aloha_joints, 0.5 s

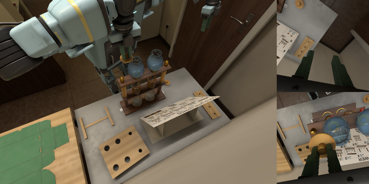R joints 138 42 -90 125 -55 94 -74, 293 -148 1227, 1 0 -100, 35 94 0, 16. L joints 104 75 -69 117 94 -103 42, 400 386 1160, 18 0 -98, 0 100 0, 38. Torso joints 497. Base. Camera 612 -408 1604, -36 37 -86, 72 69 0
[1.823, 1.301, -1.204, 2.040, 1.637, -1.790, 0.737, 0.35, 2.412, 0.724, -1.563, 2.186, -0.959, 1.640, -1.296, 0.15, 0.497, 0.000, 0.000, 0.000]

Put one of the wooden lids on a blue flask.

[1.824, 1.300, -1.203, 2.041, 1.638, -1.791, 0.739, 0.35, 2.384, 0.620, -1.568, 2.125, -0.992, 1.616, -1.272, 0.00, 0.497, 0.000, 0.000, 0.000]
